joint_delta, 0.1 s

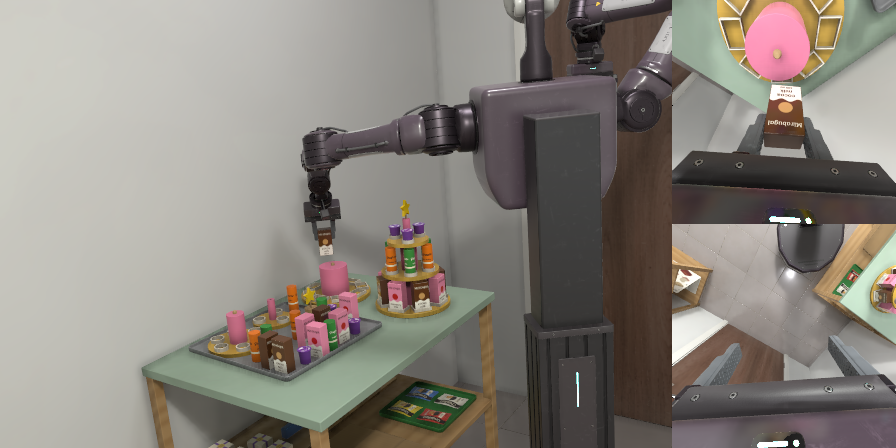R joints -5 144 36 117 -78 57 144, 375 -237 522, 0 0 -100, 0 100 0, 110. L joints 75 70 -86 69 -54 -1 89, 584 531 188, 40 2 -92, -2 100 1, 43. Torso joints 839. Base. Camera -1534 467 730, 97 1 -23, -1 -99 -10

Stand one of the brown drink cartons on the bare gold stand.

R501500501501500501501500 L477439503434524475542496 B500500500
